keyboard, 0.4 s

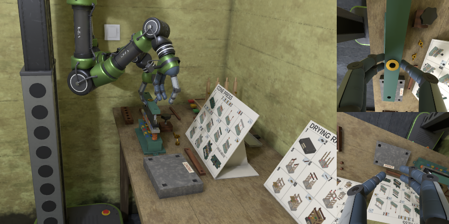R 11 367 1097, 0 100 0, -64 0 77, 29, tips 0 -24 146, 12 23 146, -12 23 146. L -58 495 1427, -2 100 -1, 97 2 24, 28, tips 0 22 145, 12 -23 146, -12 -23 147. Base. Camera 700, 2 36 93, 100 -5 0

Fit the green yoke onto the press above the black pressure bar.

L> f3 x14
